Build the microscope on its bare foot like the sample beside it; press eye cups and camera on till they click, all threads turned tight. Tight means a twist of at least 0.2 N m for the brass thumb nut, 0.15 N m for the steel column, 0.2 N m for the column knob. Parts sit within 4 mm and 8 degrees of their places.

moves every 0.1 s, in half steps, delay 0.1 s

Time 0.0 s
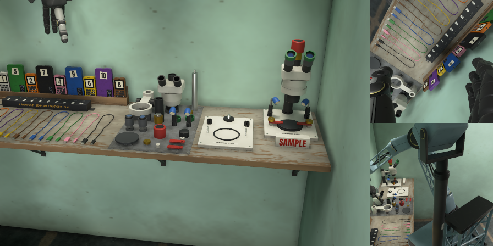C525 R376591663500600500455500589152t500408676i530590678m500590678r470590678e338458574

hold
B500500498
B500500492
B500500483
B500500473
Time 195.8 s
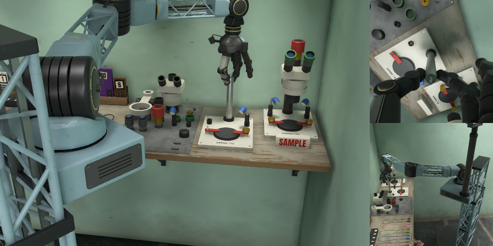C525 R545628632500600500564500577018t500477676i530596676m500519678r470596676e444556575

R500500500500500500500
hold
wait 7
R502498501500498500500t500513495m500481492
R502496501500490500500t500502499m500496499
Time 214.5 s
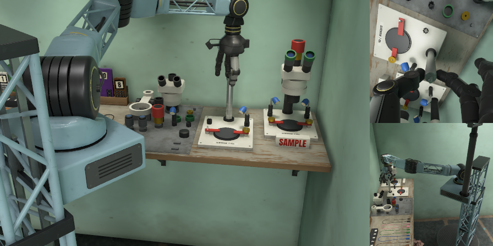C525 R545629632500600500485500599018t500477675i530594677m500518677r470595677e446549574

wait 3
Rt500519492m500471486
R498498499t500506498m500491497
R496498499t500499500m500500501
Rm500501500
hold
Rt500500499m500500499
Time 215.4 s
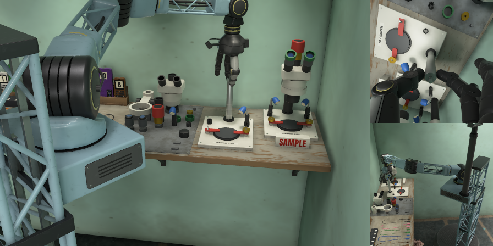C525 R545629632500600500485500599023t500474676i530594677m500520678r470595677e446548574

Rt500497499m500502499
Rt500494500i500512494m500507500r500511494
Rt500494500i500517491m500508500r500517491
Rt500497501i500517490m500505501r500523486
Rt500500501i500516489
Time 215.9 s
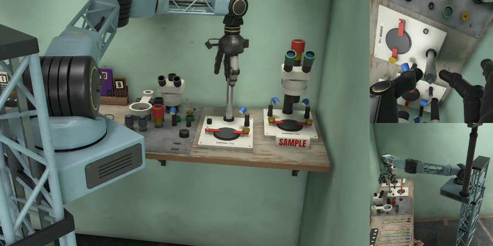C525 R545629632500600500485500599035t500469675i530609669m500527678r470611668e445548574

Ri500514490r500510492
Rt500502500i500510492m500499500r500506495
Ri500506495r500505496
R500496500
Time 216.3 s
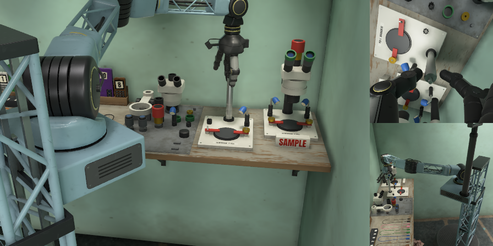C525 R545629632500600500485500599034t500470676i530622659m500527678r470620661e445548574

R500480500i500502498r500504496
R500458500
R498424499500496500500
R495404502500488500500r500505496
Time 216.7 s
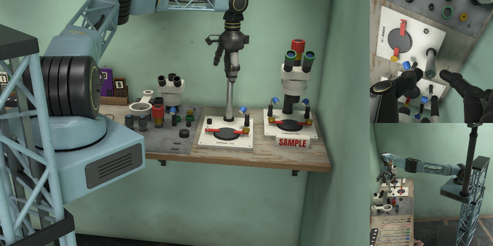C525 R545623632501600500485500599033t500471676i530624657m500527678r470621660e445547574

R485416507501468498500
R474448512501446496500r500503497
R466486517501428496500
R463510519503420497500
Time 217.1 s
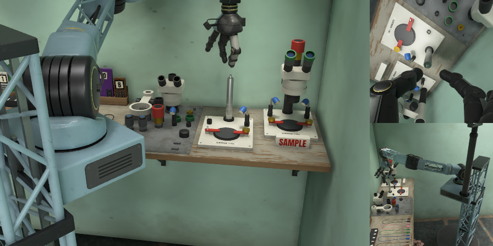C525 R541609634502600501459500591033t500471676i530624657m500527678r470625657e443538572

R463532519503416497500
R463542519504416495500
R463546519506416496500
R463548519505416498500e477502500
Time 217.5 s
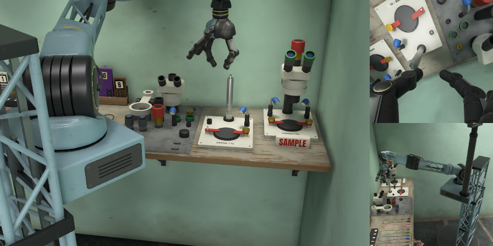C525 R533617639503600505412500547033t500471676i530624657m500527678r470625657e435535571

R463548519506416500500e485504501
R463550519506416500500
R463550519506416500500
R463548519506416500500
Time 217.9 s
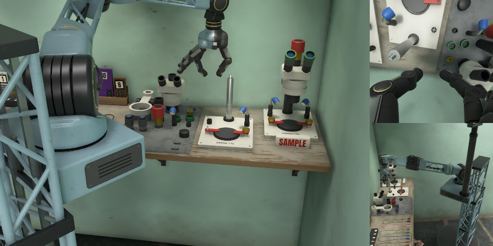C525 R527626642499600509400500498033t500471676i530624657m500527678r470625657e433536571

R465548519506416502500
R465548519506418502500
R465548519505418504500
R465548519505416504500
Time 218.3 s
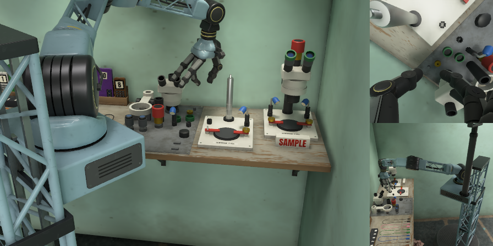C525 R518637647491599510422500437033t500471676i530624657m500527678r470625657e436537572

R465550521504416506500
R465554521504416506500
R465560521504416506500
R465566519502420505500
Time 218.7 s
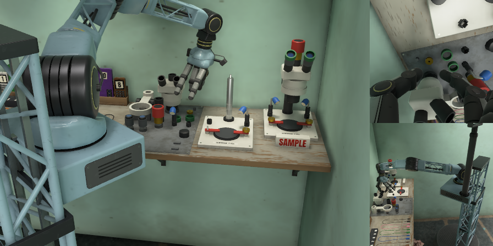C525 R511648651483598504471499404033t500471676i530624657m500527678r470625657e442543573

R470574517502430505500
R476576514500444504500
R486562508500468504500
R495540502501488503500
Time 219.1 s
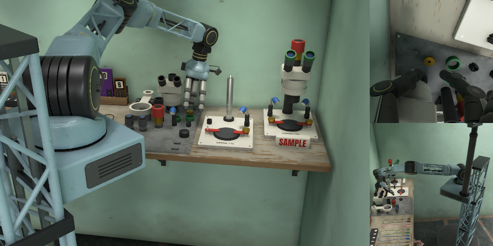C525 R506662654480598497510499401033t500471676i530624657m500527678r470625657e447555575

R500518500502498501500
hold
hold
hold
R502512501500502500500
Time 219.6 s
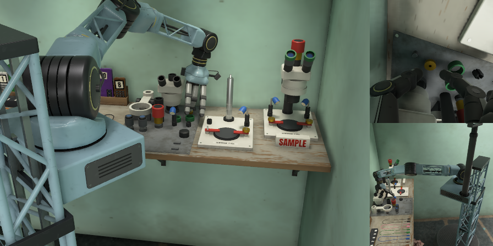C525 R506665654480598497512500401033t500471676i530624657m500527678r470625657e448556575

R504524501500504500500
R504532501500504500500
R504526501
hold
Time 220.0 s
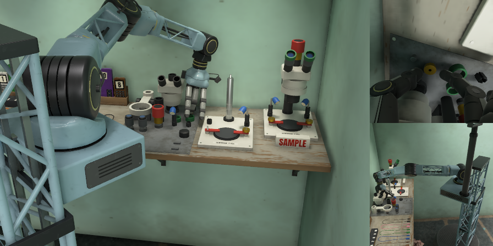C525 R507669654479598497510499400033t500471676i530624657m500527678r470625657e449559575

R501506498
hold
hold
R500502500t500503500m500496500
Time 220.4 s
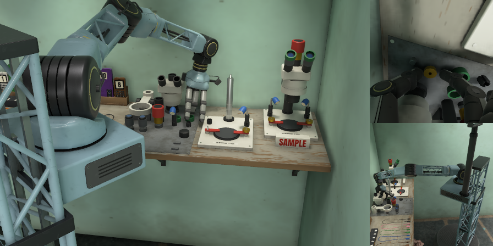C525 R507670654480598498509500400033t500471676i530624657m500527678r470625657e449560575

Rt500505500m500494500
hold
Rt500505500m500494500
Rt500501500m500498499
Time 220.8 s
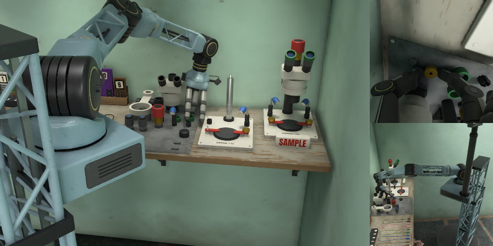C525 R507670654480598498509500400026t500474676i530624657m500523679r470625657e449560575

Rt500504499i500498502m500493498r500498502
Rt500507497i500495504m500488495r500493506
Rt500510496i500493506m500485494r500493506
R501492498i500492506m500486495r500492506
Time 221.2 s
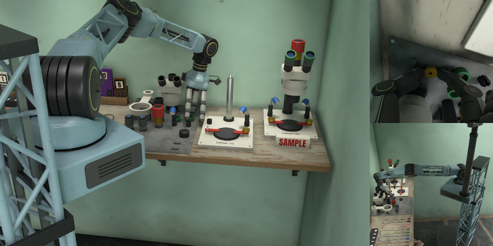C525 R507670654480598498509500400023t500474676i530621659m500520678r470621660e449560575

R501476498t500510497i500492506r500492506
R503444492500498500500i500492506r500492506
R507410481500494500500i500492505r500492505e477440492
R515398454500484500500i500492505r500492505e472424490
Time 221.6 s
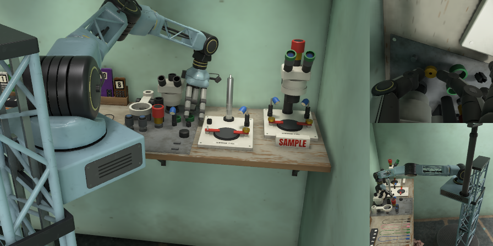C525 R507666654479598498510500400022t500475675i530613666m500520677r470613666e448557575

R523414419500470500500i500492505r500492505
R534438391498460499500i500492505r500492505
R539454376498456499500i500492504r500492504
R541464372497454501500i500492504
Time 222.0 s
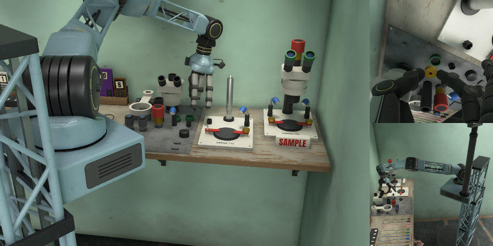C525 R512647636481598494531501405022t500475675i530602673m500520677r470602673e441537572

R541468370497454501500
R539480376497456501500i500496502r500496501
R534502385496458499500
R526536412496468499500e500500500
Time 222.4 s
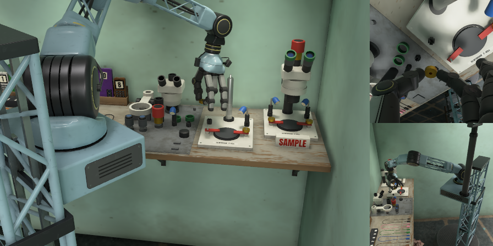C525 R519642614482598490555501416022t500475675i530596676m500520677r470597675e440527568

R516570444496480499500
R509580476498490499500
R503564491
R501534496
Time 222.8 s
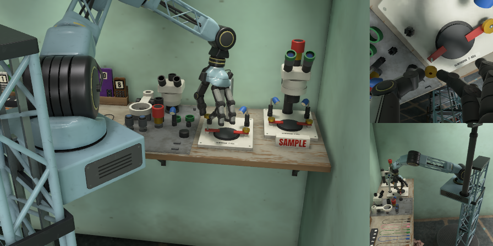C525 R523655601485598486568500427022t500475675i530595676m500520677r470594676e442531570

hold
hold
hold
R500500500
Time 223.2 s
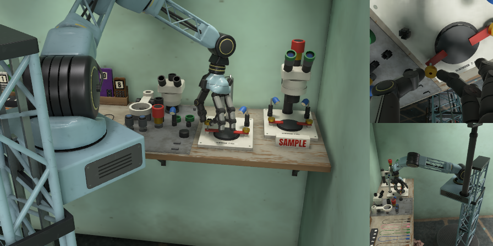C525 R523658601485598486568500427022t500475675i530595676m500520677r470594676e442532570

hold
R499502502
R499504502
R500508500
R500510500
R500510500
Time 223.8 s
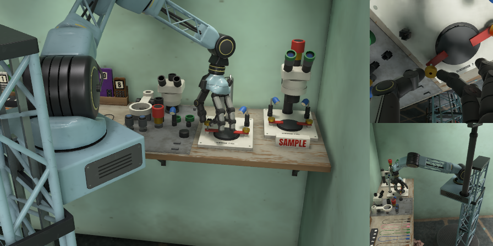C525 R523659601485598486568500427022t500475675i530595676m500520677r470594676e442533570

R500510500
R501510498
R501508498
R500508500
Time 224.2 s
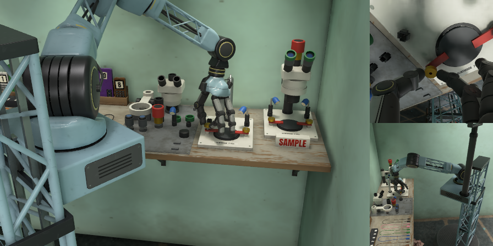C525 R523661601485598486568500427022t500475675i530595676m500520677r470594676e443534571

hold
hold
hold
hold
